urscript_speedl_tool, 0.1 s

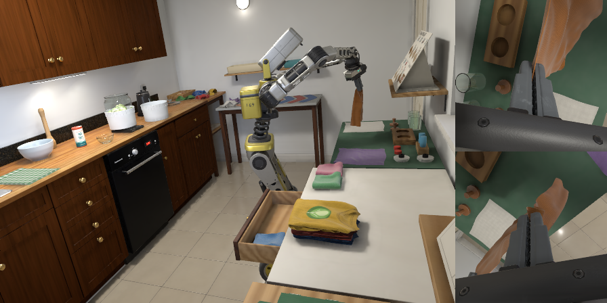R 696 363 1934, 27 96 12, -83 29 -48, 2. L 765 379 2112, 21 82 -53, -84 43 33, 2. Base. Camera 1501, -4 31 95, 99 14 0

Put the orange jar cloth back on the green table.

speedl(in_tool([0.001, -0.008, 0.024, 0.17, -0.02, 0.46]), a=5) # right
rq_move(244) # right
speedl(in_tool([-0.023, -0.012, -0.011, 0.08, -0.15, 0.03]), a=5) # left
rq_move(255) # left
set_base([0.000, 0.000, 0.00])
